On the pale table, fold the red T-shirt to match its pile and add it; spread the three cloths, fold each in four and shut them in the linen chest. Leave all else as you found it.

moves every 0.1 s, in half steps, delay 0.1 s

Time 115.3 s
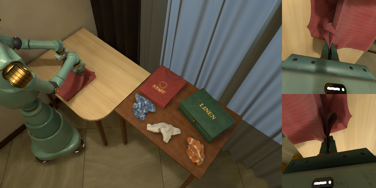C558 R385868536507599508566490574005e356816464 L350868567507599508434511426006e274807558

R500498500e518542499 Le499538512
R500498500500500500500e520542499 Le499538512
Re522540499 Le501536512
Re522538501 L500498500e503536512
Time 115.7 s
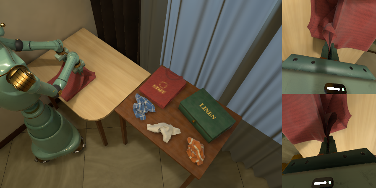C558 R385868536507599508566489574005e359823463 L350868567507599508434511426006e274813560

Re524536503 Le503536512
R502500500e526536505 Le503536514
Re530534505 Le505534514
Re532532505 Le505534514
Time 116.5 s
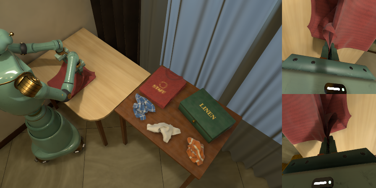C558 R385868536507599508566489574005e371839464 L350867567507599508434511426006e275828566

Re544524508 L500500500e509526522
Re544520508 Le509524524
R500500500e538516508 Le507518522
Re530510507 L500500500e507512518
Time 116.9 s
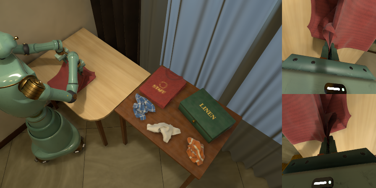C558 R385868536507599508566489574005e382845466 L350868567507599508434511426006e278835571

R498500500e524508505 Le505510514
Re518506503
L500502498
Re508504502 Le500502506
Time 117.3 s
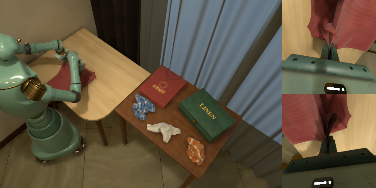C558 R385868536507599508566489574005e386846467 L350868567507599508434511426006e279836573

hold
hold
hold
hold
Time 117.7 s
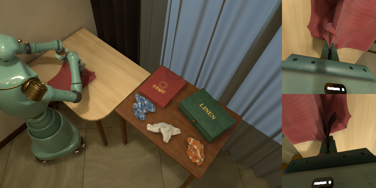C558 R385868536507599508566490574005e387846467 L350868567507599508434511426006e279836574

hold
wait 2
R504506504 L502504504498500500500
R508512510498500502500 L506512510496500502500
R515520515496500502500 L513522517
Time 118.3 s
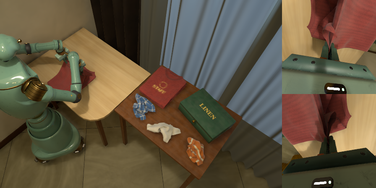C558 R386869537507600507566490574005e386846468 L351869568507600507434510426006e279837574

R519526519496500502500 L517526521496500502500
R519530521496500504500 L519528521494500504500
R519530521496500504500 L519528521494500504500
R519530519496500504500 L519530523496500504500
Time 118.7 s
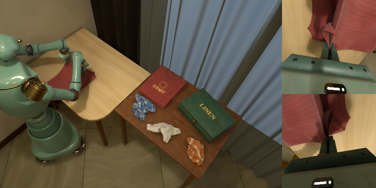C558 R390875541503600504566495575005e381847471 L354874572503600503434505425006e282838571

R519530519496498502500 L519530523496500504500
R519530521496498502500 L519530521496500502500
R517532521494500504500 L517530519496500502500
R517532519492500506500 L515532519492500506500
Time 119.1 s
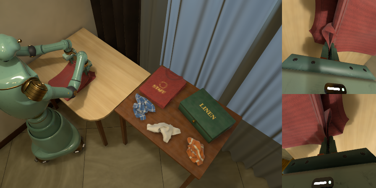C558 R394881546500600500566500575005e377847477 L359881577500600500433500425006e287838569

R517530517490500508500e500478534 L517530519490500508500
R517532517490500508500e502472538 L517530519490500510500
R517532517490500508500 L515532517488500511500
R515532517488500509500 L515532517488500509500
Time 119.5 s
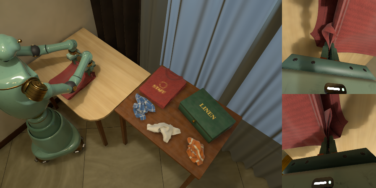C558 R398889550493599492566510575005e376842485 L362889581493599492434489426006e295835567

R513530517488500509500 L515532515490500508500
R511524514492500508500 L513526513492500506500
R506516510496500504500 L508516510496500504500
R502508504498500502500 L502506504498500502500
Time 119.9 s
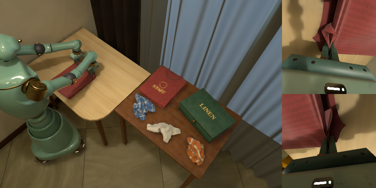C558 R401895553486598485565520573005e377829497 L365895584487598484435479427006e309825563

hold
hold
hold
hold
R500498500500500500510 L502498500502500500505
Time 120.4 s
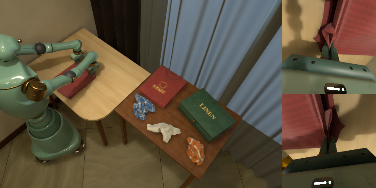C558 R401896553486598484565521574005e377827498 L365896584486598484435479427006e309824563

R502498502502500498515 L502498502502500500514
R504498504 L504498506504500498500
R506500506502502496510 L508500508504500498510
R509498512506502494500 L511500512506498496500
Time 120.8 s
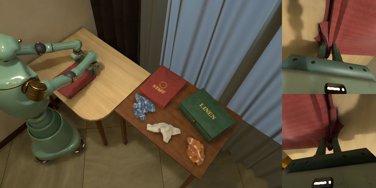C558 R402895554487598485565519574030e377827498 L366896585487598486435481427030e310823562

R513498513510500492500 L513498513510498492500
R519498519515500487500 L517496519517500485500
R521496523519500483500 L521496525521500483500
R523494527521500481500 L523496527521500481500
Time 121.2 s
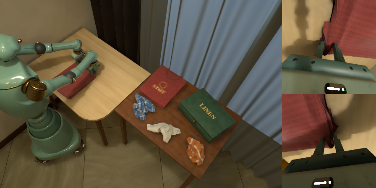C558 R405895558495600494566508574030e375831496 L369895589495600495434493425030e306826564

R525496529521500481500 L525494527521500481500
R530496533523500481500 L528494533521500481500
R530496533521500481500 L530494535519500481500
R523494527517500485500e496510492 L523494527517500483500
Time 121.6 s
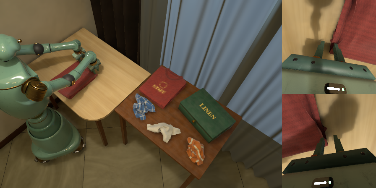C558 R411894564509599510566486574030e372835494 L375894596509599510435514425030e303828566

R513492517513500487500e495514488 L515492515515500487500
R506486506510500492500 L506486506510500492500
R502480500506500496500 L500480500
R500472498 L498472498502500498500
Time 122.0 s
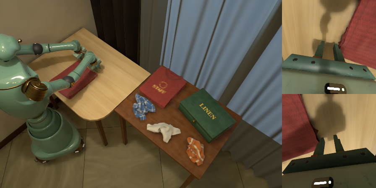C558 R414892567516597518564476572030e372837492 L378892599516597519436525427030e301829567

R498466498502500498500 L498466498
R496460496 L496460496502500500500
R494458492 L496456494502500498500
R494464492 L496462492502500498500
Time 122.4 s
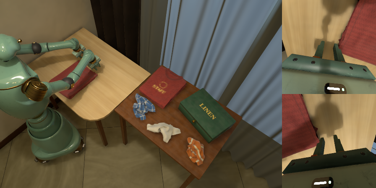C558 R413885567518596520564473572030e371839491 L377885598517596520436527428030e298830569

R494474494500500500500 L494474494
R496486498
L500496498
R500498500
